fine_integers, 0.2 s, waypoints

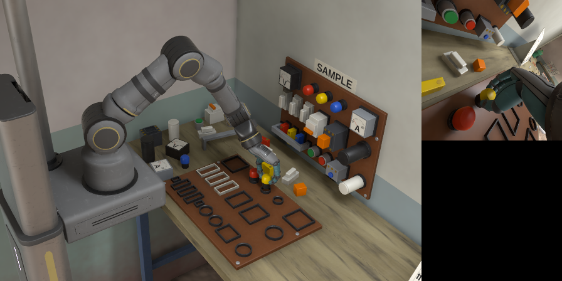R 505 -119 57, -2 -3 -100, 37 -93 2, 24, tips 13 20 104, 18 56 105, 3 56 105. Base. Camera -361 -1138 1081, 45 70 -56, 84 -54 0
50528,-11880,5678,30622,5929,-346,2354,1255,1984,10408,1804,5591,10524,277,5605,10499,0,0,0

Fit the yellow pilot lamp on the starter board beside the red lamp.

50424,-11794,5258,30623,5933,-346,2504,1261,1945,10398,1808,5668,10507,267,5684,10485,-20,13,0
